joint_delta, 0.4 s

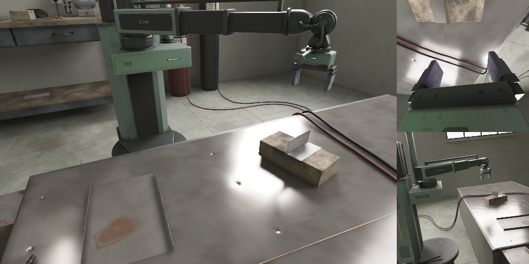R joints -39 169 169 0 -90 104, 626 460 716, 0 0 -100, -91 -42 0, 94. Torso joints 429. Camera 1192 -172 960, -82 32 -48, 38 92 -3

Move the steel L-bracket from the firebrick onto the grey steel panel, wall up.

R518517517497496582500
